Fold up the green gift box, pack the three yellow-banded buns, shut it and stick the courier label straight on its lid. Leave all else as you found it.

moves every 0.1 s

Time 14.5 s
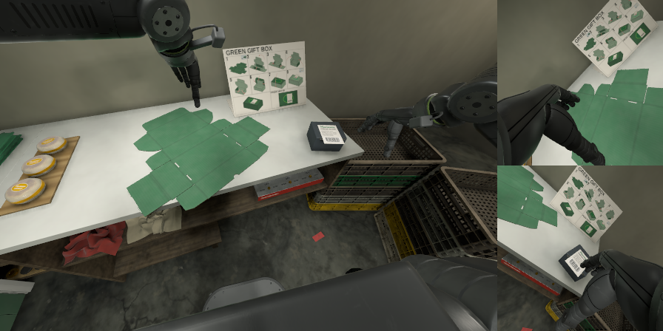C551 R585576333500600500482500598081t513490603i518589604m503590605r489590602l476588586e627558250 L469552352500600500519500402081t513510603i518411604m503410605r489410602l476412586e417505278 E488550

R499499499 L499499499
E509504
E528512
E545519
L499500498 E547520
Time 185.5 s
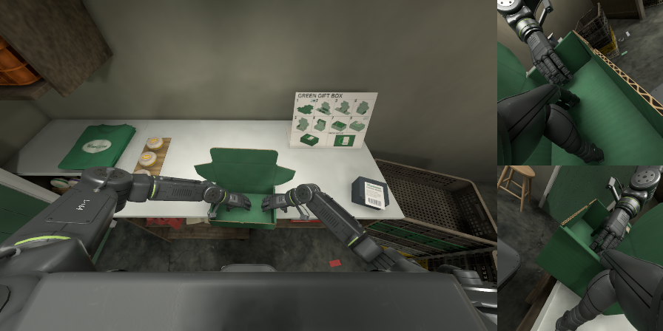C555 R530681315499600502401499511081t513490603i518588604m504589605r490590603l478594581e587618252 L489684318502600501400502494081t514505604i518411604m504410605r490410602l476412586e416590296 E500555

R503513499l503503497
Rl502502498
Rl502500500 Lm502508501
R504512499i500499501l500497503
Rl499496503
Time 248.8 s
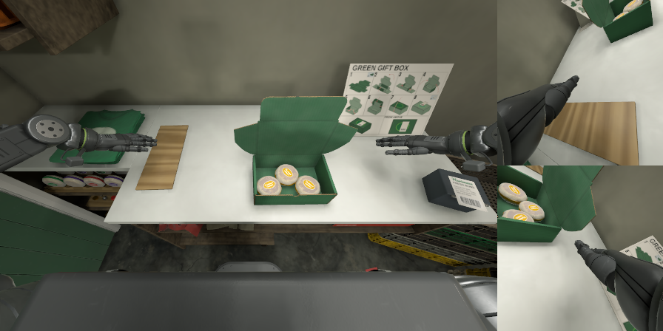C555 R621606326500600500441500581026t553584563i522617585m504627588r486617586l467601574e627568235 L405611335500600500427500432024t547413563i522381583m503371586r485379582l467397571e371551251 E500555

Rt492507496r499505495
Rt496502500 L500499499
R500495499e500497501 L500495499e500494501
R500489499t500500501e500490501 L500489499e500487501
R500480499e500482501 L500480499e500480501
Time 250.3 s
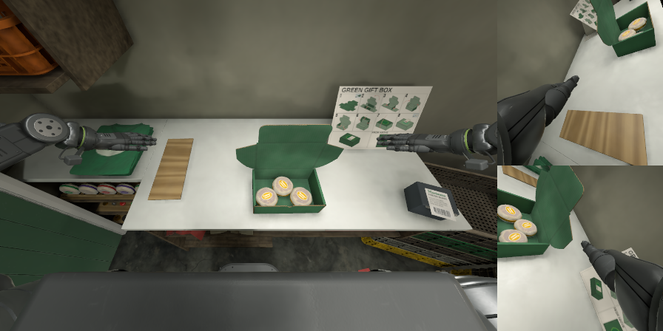C555 R621605326500600500441500581023t547587563i522618585m504628586r485622582l467603572e627569236 L405610335500600500427500432024t547413563i522381583m503371586r485379582l467397571e371551251 E500555

R500479498e500474500 L500479499e500473502
L500487499
L500494499
hold
hold
hold
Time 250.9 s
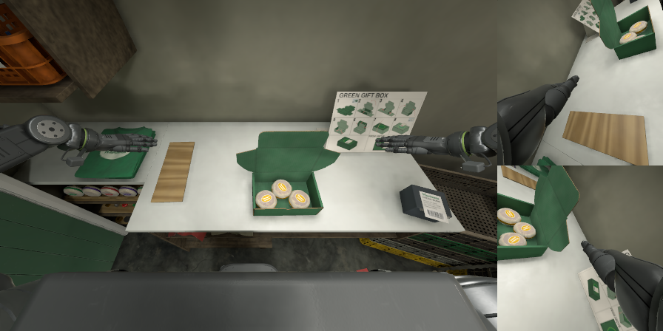C555 R621607326500600500442500581023t547587563i522618585m504628586r485622582l467603572e627569235 L405612335500600500427500432024t547413563i522381583m503371586r485379582l467397571e371551251 E500555

B499497500
B495489500
R501499499 B489478500
R504500497 B484467501
B480458501
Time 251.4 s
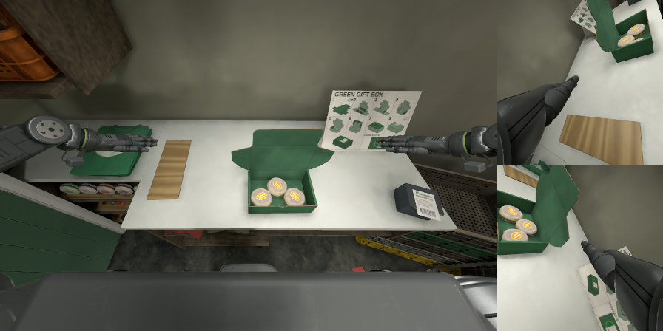C556 R622606325501600500442500581023t547587563i522618585m504628586r485622582l467603572e629569234 L406612335501600499427500432024t547413563i522381583m503371586r485379582l467397571e374551250 E500555

B477451500
B474445500
B473442501
B473442501
B473444501
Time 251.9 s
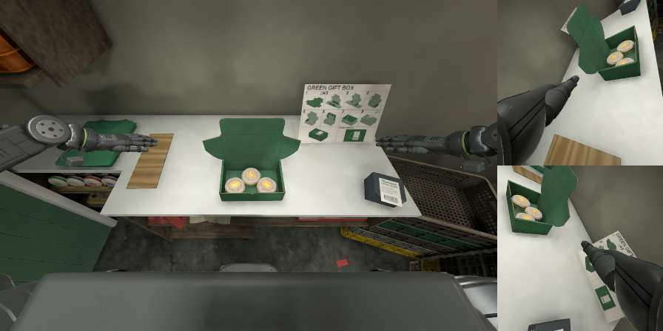C555 R621607326500600500441500581023t547587563i522618585m504628586r485622582l467603572e627569235 L405612335500600500427500432024t547413563i522381583m503371586r485379582l467397571e371551251 E500555

B475447501
B478453500
B481460500
B485470500
B491481500
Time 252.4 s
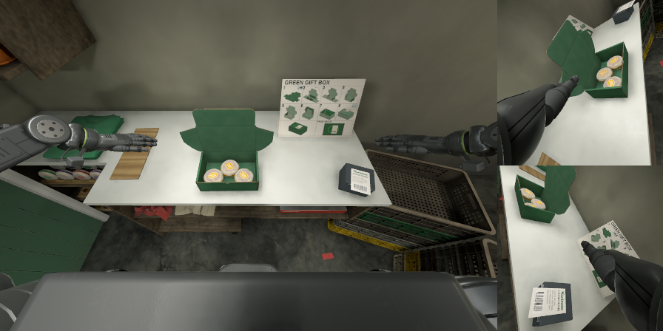C555 R620607326500600500441500581023t547587563i522618585m504628586r485622582l467603572e627569235 L404611336500600500427500432024t547413563i522381583m503371586r485379582l467397571e371551251 E500555

B496492500
hold
hold
hold
hold
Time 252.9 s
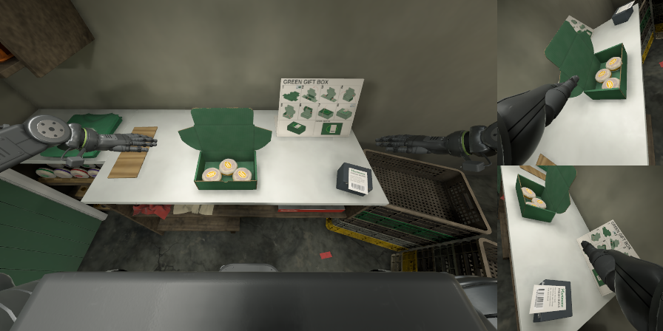C556 R621606326500600500441500581023t547587563i522618585m504628586r485622582l467603572e628569235 L405612335501600499427500432024t547413563i522381583m503371586r485379582l467397571e372551251 E500555

hold
hold
hold
hold
hold
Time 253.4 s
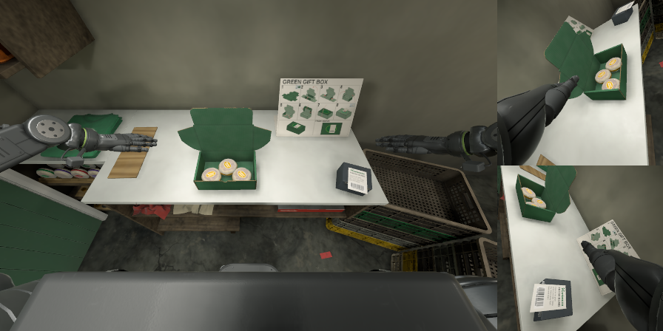C555 R621606326500600500441500581023t547587563i522618585m504628586r485622582l467603572e627569235 L405612335500600500427500432024t547413563i522381583m503371586r485379582l467397571e371551251 E500555

hold
Re500498500 Le500504500
hold
Re500497500 Le500508499
hold
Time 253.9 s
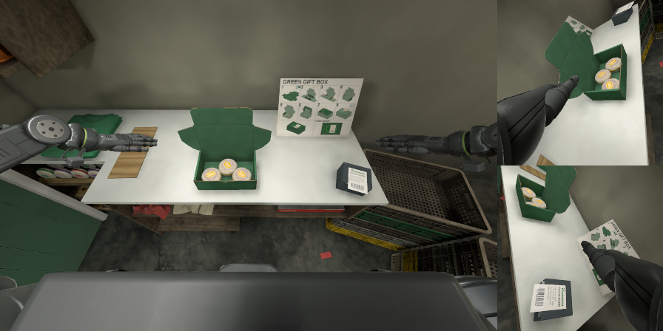C555 R621606326500600500441500581023t547587563i522618585m504628586r485622582l467603572e627568235 L405612335500600500427500432024t547413563i522381583m503371586r485379582l467397571e371552251 E500555

hold
Re499499500 Le500507499
hold
Re499499501 Le500509499
hold
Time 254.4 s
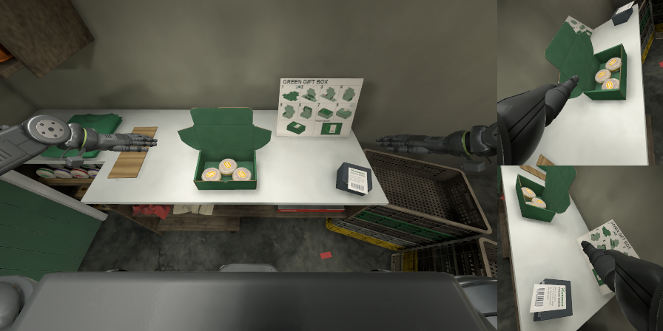C555 R621606326500600500441500581023t547587563i522618585m504628586r485622582l467603572e627568235 L405611335500600500427500432024t547413563i522381583m503371586r485379582l467397571e371554250 E500555

Re500498501 Le500510499
hold
Re500499500 Le501512498
Le501513498
Le502518498
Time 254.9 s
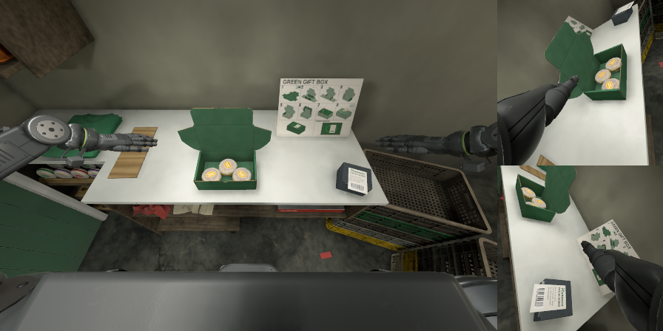C555 R621606326500600500441500581023t547587563i522618585m504628586r485622582l467603572e627568235 L405611335500600500427500432024t547413563i522381583m503371586r485379582l467397571e372558250 E500555

L500500499e502520498
Le503524497
Le506534499
Le510544499
Le511543499
